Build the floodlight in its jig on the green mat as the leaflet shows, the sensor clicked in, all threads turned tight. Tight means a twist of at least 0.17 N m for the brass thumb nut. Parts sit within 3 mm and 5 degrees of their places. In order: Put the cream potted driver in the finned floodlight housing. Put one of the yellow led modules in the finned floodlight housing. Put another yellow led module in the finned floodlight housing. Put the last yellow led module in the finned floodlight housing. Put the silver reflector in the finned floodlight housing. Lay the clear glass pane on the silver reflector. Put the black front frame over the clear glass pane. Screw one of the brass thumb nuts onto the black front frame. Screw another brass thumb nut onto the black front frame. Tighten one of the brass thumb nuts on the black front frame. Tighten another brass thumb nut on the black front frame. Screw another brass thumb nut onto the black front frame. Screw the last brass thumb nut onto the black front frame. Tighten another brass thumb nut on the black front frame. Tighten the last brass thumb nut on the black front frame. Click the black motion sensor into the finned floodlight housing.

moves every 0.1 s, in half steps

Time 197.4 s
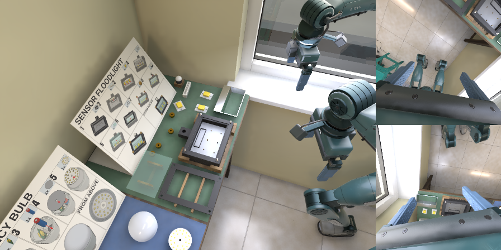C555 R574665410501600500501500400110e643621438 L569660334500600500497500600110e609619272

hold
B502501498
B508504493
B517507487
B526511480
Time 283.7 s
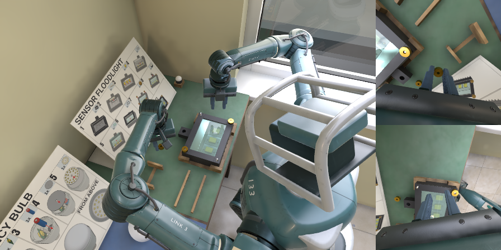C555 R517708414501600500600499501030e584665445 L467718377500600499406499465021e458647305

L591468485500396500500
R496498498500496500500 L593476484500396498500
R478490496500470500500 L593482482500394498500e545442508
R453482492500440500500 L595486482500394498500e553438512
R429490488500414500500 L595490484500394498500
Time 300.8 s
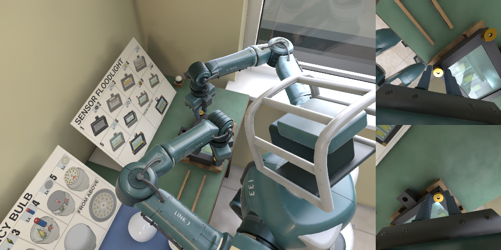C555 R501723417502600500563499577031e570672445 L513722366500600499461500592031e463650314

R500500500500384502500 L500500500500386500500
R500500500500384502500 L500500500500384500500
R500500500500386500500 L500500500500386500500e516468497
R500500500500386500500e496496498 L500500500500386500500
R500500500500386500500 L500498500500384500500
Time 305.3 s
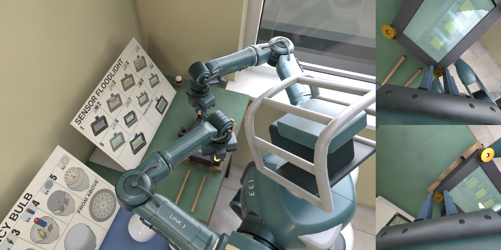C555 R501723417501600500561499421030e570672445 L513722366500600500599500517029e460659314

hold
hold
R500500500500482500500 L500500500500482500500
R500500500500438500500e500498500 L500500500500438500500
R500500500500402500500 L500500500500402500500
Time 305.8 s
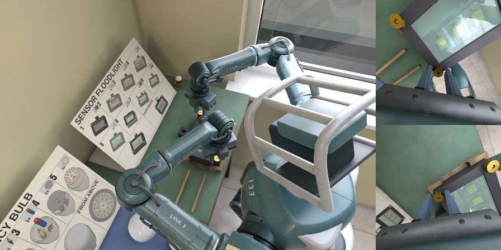C555 R501723417501600500582499442031e570672445 L513722367500600500589500545031e460658314

R500500500500388500500 L500500500500388500500
R500502500500384500500 L500500500500384500500
R500500500500386500500e502498500 L500500500500386500500e508476499
R500500500500386500500 L500500500500386500500
R500498500500386500500 L500500500500386500500
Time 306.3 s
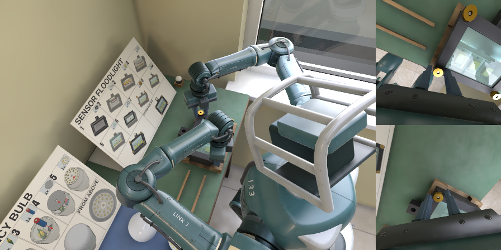C555 R501723417501600500590499543031e570672445 L513722366499600500504500600031e462653314

R500500500500384500500 L500500500500384500500
R500500500500384500500 L500500500500384500500e510472497
R500500500500386500500 L500500500500386500500
R500500500500386500500e500498500 L500500500502386500500
R500500500500384500500 L500500500502384500500
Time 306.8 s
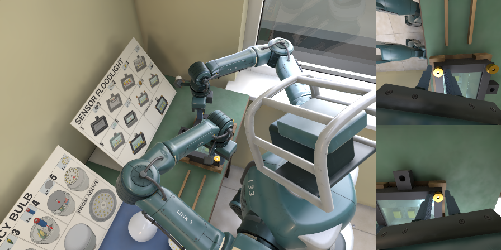C555 R501723417501600500505500600031e570673445 L513722367500600500414500551031e464646314

R500500500500384500500 L500500500500384500500
R500502500500386500500 L500500500500386500500
R500500500500386500500e500498500 L500498500500386500500e520466496
R500500500500384500500 L500498498500386500500
R500498500500384500500 L500500500500386500500
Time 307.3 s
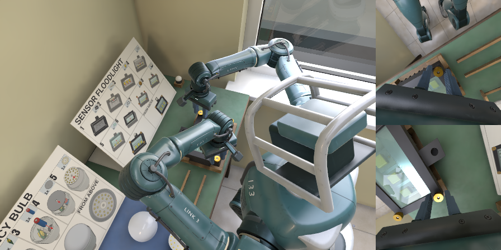C555 R501723417501600500414501552031e570673445 L513722366500600500414500449031e469638313

R500500500500386500500 L500500500500386500500
R500500500500386500500 L500500500500384500500
R500500500500386500500e500498500 L500500500500384500500
R500500500500386500500 L500500500500386500500
R500500500500402500482 L500500500500404500482
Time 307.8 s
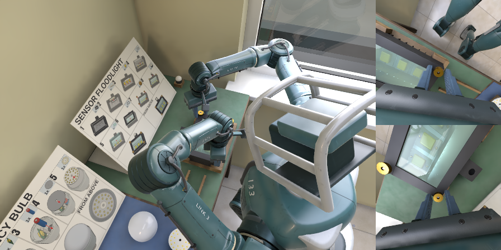C555 R501723417501600500413500451031e570674445 L513722366500600500503500400029e476629313

R500500500500446500500 L500500500500448500500
L500500500500484500500
hold
R500500500500518500500 L500500500500518500500
R500500500500562500500 L500500500500562500500
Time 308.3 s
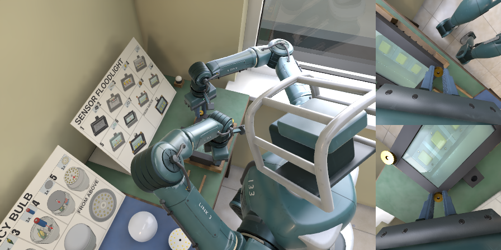C555 R501723417501600500414501448021e570674445 L513722366500600500506500400020e478627313

R500500500500598500490 L500500500500598500490
R500500500500610500500e498494498 L500500500500612500500
R500500500500612500500 L500500500500612500500
R500500500500614500500 L500500500500612500500
R500500502500614500500 L500500500500614500500
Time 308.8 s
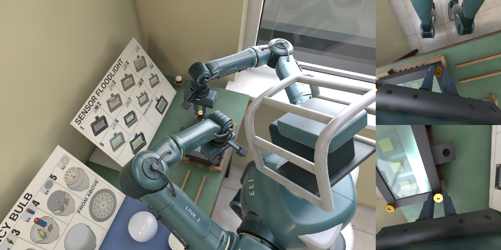C555 R501723417501600500412501547021e570674445 L513722366500600500417500444020e470636313

R500500500500612500500e500494500 L500500500500614500500e482532501
R500500500500614500500 L500500500500614500500
R500500500500614500500 L500500500500612500500
R500500500500614500500 L500500500500612500500
R500500500500614500500 L500500500500614500500
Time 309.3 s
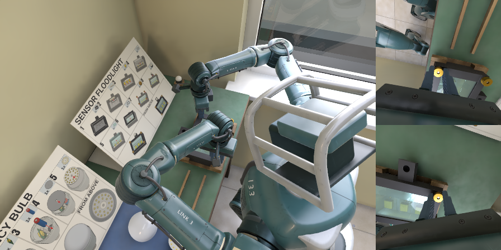C555 R501723417501600500498500600021e570673445 L513722366500600500411500545020e465645314

R500500500500614500500e502494500 L500500500500614500500e490524503
R500500500500614500500 L500500500500614500500
R502500500500614500500 L500500500500614500500
R502500500500614500500 L500500500500614500500
R500500500500614500500 L500500500500614500500
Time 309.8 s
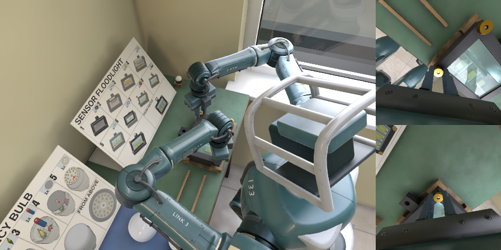C555 R501723417501600500586499551021e570673445 L513722366500600500495500600020e462652314

R500500500500614500500e502494500 L500500502500614500500e496516502
R500500500500612500500 L500500502500614500500
R500500500500614500500 L500500502500614500500
R500500498500606500500 L500500500500606500500
R500500498500588500500 L500500500500586500500
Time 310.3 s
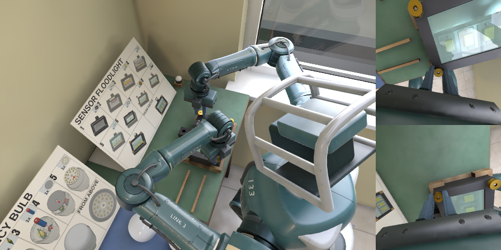C555 R501723417501600500589499454021e570672445 L513722366500600500582500557020e460658314

R500500498500562500500 L500500502500562500500
R500500500500532500500 L500500502500532500500
hold
R500500500
hold
R500500500500502500510 L502500500500502500510
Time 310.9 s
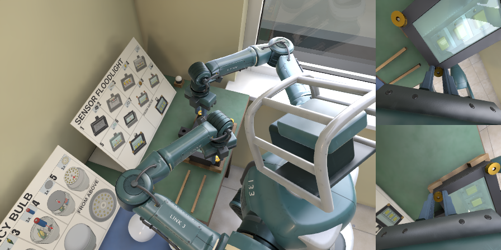C555 R501723417501600500578499438021e570672445 L513722366500600499592500540020e460659314

hold
hold
L500500500
R500490500 L500490500
R498464504500496500500 L500468500
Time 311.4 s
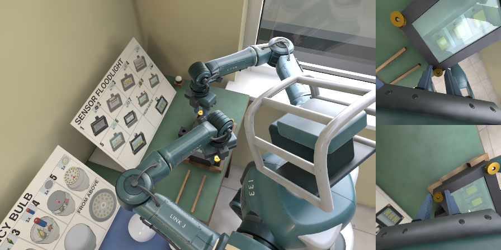C555 R501722417501600500578499437031e570672445 L513721366500600499592500539030e460659315

R490450521500482500505e498474498 L503456512500492502470
R475458558500456500500 L513468537500474502500
R461476591500434500509 L518496553500460500500
R454490606500424500500 L513528541500462498500
R452500606500422500505 L508540521500474500500e511510517
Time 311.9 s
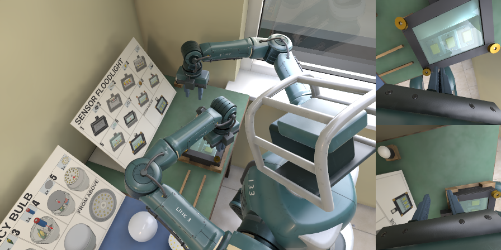C555 R493713434501600499597499476040e567668444 L516718375500600499580500560000e465656321

R452506606502422502500 L503526508502488500500
R455510608502424502500
R452516606502424500500
R456526598502426500500
R464536581502434502500
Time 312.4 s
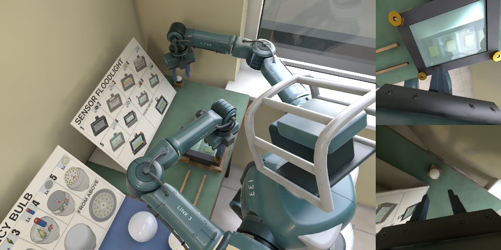C555 R481717462502600499589499545045e551669439 L516721376500600500577500564000e466657321

R475536558502450502500
R488522527502476502500
hold
R500502502502500500500
hold
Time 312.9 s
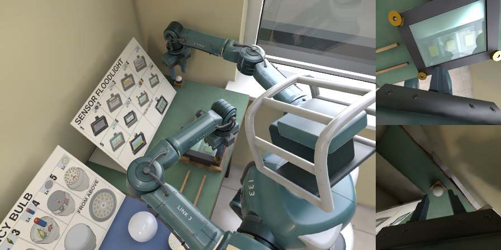C555 R478721470501600500577499564045e544671435 L517721376500600500577500564000e466657321

R498500500 L500500500
hold
hold
R500520500
R500538500
R500542500
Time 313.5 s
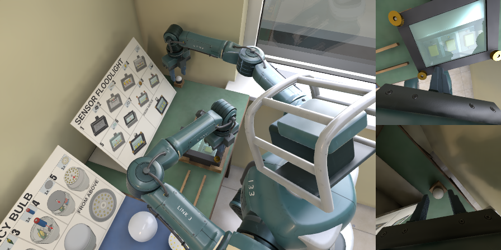C555 R478726470501600500577499564045e544673435 L516721376500600500577500564000e466657321

R500534500
R500520500
hold
hold
R500500500500500500477
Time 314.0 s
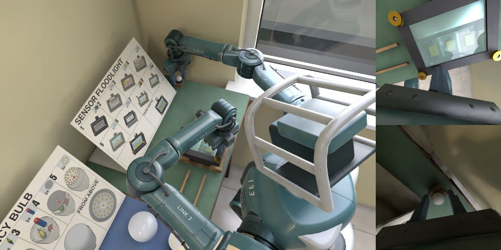C555 R478730470501600500577499564045e544675435 L517721376500600500577500564000e466657321

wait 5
R500500500500500500491
hold
hold
hold
hold
R500492500
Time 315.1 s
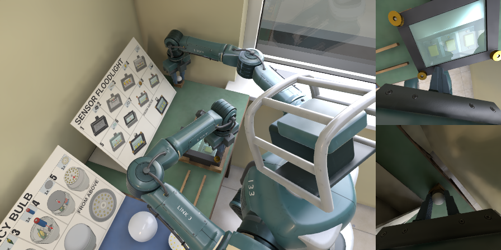C555 R478730470501600500577499564029e544675435 L517721376500600500577500564000e466657321

R500484500
R500478500
R500474496
R500462480500496500500
R503452460500494500500
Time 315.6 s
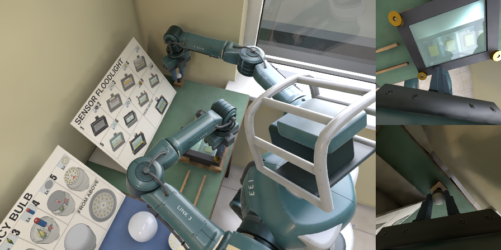C555 R478724468501600500576499565029e545672436 L516721376500600500577500564000e466657321

R508460425500492500500
R509476395498490500500
R512488379498488500500
R512492373498486500500e521490508
R513498370498486498500e510490503
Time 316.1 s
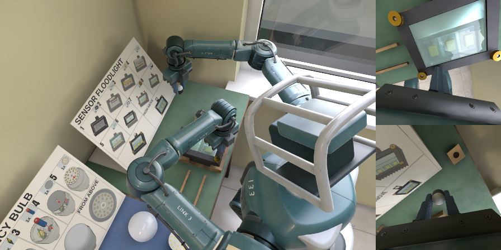C555 R480717441500600501569499572029e555670440 L517721376500600500577500564000e466657321

R513500370498488498500e500500500
R511506371498488500500e486504495
R512512373498486500500
R509518387498488498500
R506524407500490498500
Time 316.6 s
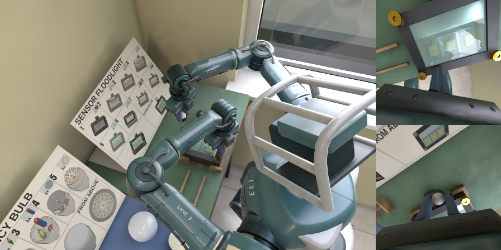C555 R483719407501600500561499580029e551670439 L517721376500600500577500564000e466657321

R506520445500494500500
hold
R500500500498500500500
hold
hold
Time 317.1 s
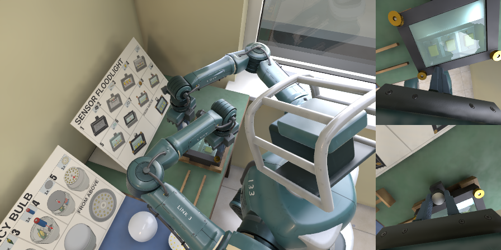C555 R484721401501600500558500581029e549671438 L517721376500600500577500564000e466657321

R500502500 L500504500
R500506500 L500508500
R498508500 L500508500
R498510500 L500506500
R500510500 L500504500
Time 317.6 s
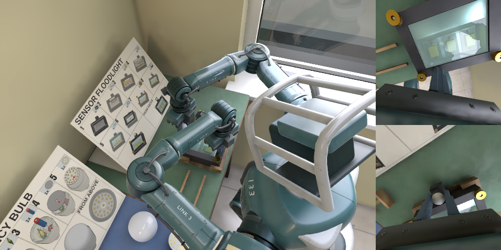C555 R484723401501600500558499581029e549672438 L516722376500600500577500564000e466658322

R500512500 L500504500
R500512500 L500504500
R500510500 L500504500
R500506500
hold
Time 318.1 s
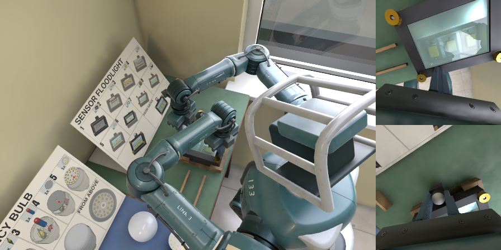C555 R484726400501600500558499581029e549673438 L516723376500600500577500564000e466658322

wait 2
R500506500
R500512500
R500518500
R500526500
R500532500
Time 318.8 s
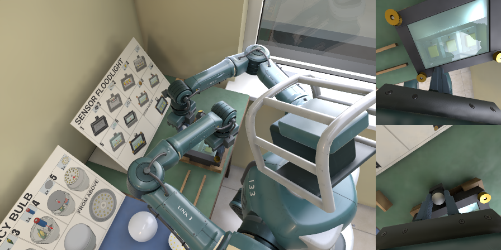C555 R484726400500600500558500581029e549673438 L517723376500600500577500564000e466658322

R500538500
R500538500
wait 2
R500526500
R500518500
R500508500
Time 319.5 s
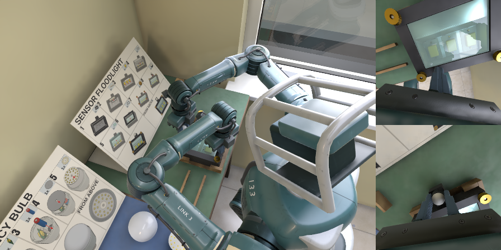C555 R484726401500600501558500581029e549674438 L517723376500600500577500564000e466658322

R500500500
R500496500
R500494500
hold
hold
hold
R500500500500500500500
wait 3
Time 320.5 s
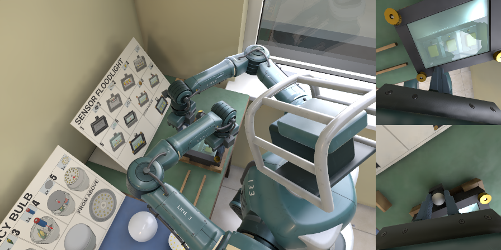C555 R484726401500600500558500581029e549674438 L517723376500600500577500564000e466658322

hold
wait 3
R500500500500500500512
hold
hold
hold
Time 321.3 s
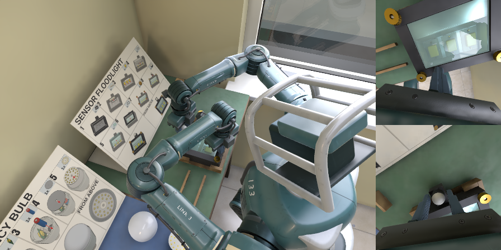C555 R484726401500600500558500581041e549674438 L517723376500600500577500564000e466658322

R500494500500500500495 L498496500500500500510
R500468502500500498500 L498464496500500500506
R504442506500500498511 L499428484500500500535
R518426521 L496408450
R529424538500500500518 L494408424500500500540
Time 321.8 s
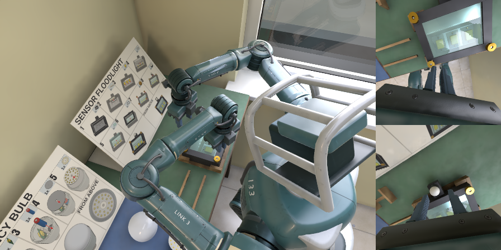C555 R486713404501600500558499581051e551669438 L516707369500600500577500564016e464652317

R536422549 L494420422500500500540
R538426553500500500505 L495438438498500500539
R534440545e545466510 L497466466
R525458532e535466505 L499490488
R511480517e516478501
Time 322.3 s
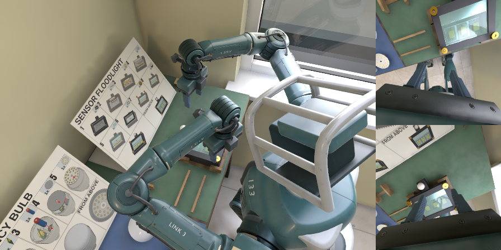C555 R495697415500600500558500581060e562661441 L515696358500600500577500564060e460645307

hold
R500500500
hold
hold
hold
